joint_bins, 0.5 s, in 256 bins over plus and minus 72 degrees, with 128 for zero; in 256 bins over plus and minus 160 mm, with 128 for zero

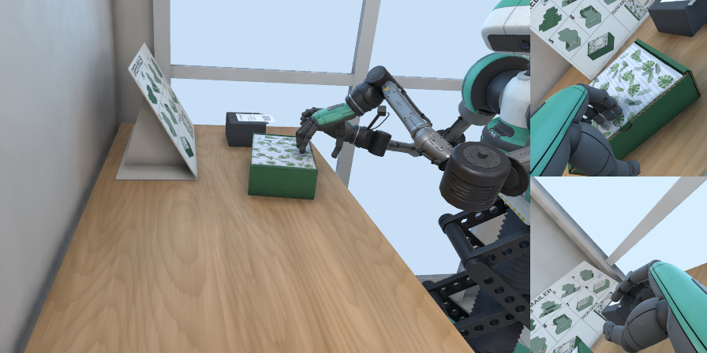R joints 20 33 -32 119 -59 -50 158, 593 -160 103, 89 45 3, 43 -86 28, 27, tips 15 26 124, 21 68 125, 4 68 125, -13 69 122, -27 70 109. L joints 86 32 -68 109 43 -89 63, 567 39 86, 9 -1 -100, -99 7 -9, 65, tips 15 -7 124, 21 -87 126, 4 -86 125, -13 -87 121, -28 -89 109. Torso joints 180. Base. Camera 651 1065 454, 4 -91 -41, -99 -8 8

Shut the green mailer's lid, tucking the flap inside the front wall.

128 128 128 128 128 128 128 73 128 128 128 128 128 128 128 128 128 128 128 128 128 128 128 129 128 129 128 129 127 127 167 128 128 128 128 128 128 127 128 129 128 128 128 128 128 128 128 128 128 128
